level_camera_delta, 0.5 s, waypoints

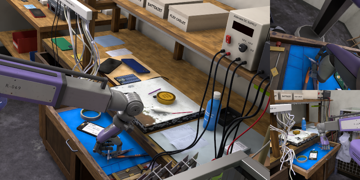R -4 925 1152, 20 98 -9, -98 20 -2, 5, tips 17 31 104, 18 65 105, 6 37 87, -8 31 78, -18 32 70. Camera 934, 5 48 88, 99 -10 0

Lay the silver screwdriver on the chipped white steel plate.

R500506500500500500501t500500500i500500500m499500500r501500500l501500500
